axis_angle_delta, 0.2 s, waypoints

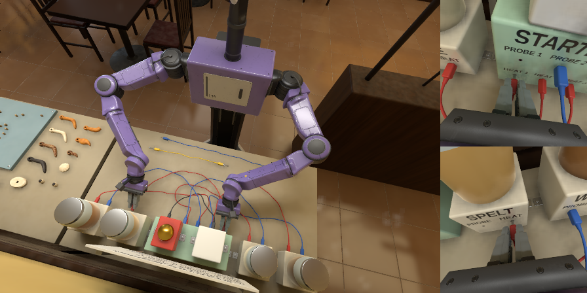R 623 -300 58, 71 -2 -71, -2 -100 1, 12. L 629 113 57, 71 0 -71, -1 -100 -1, 12. Base. Camera 745 72 993, -47 -6 -88, -21 98 5

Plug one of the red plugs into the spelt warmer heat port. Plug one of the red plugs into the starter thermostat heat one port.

right position: 0.8 0.1 0.0; gripper: 0.0
left position: 0.9 0.0 0.0; rotation: -0.65 -0.76 -0.03 0.1; gripper: 0.0
base: 0.0 0.0 0.0
